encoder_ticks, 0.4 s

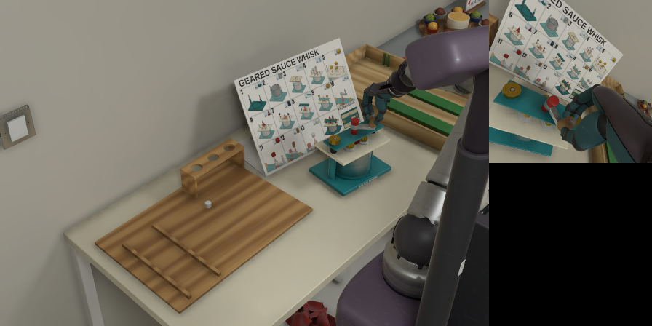R joints 83 46 47 86 -20 27 -23, 483 -425 198, 2 -1 -100, 95 -30 2, 13, tips 14 31 124, 24 59 125, 5 59 125, -10 43 55, -22 42 51. Torso joints 719. Base. Camera -365 906 1248, 57 -55 -62, -70 -71 -1
2990,2572,2578,3022,1820,2359,1783,13,14,31,124,24,59,125,5,59,125,-10,43,55,-22,42,51,719,0,0,2048

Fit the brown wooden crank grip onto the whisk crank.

3006,2548,2584,3068,1827,2338,1787,0,15,46,120,23,52,123,6,52,122,-10,43,55,-22,42,51,719,0,0,2048
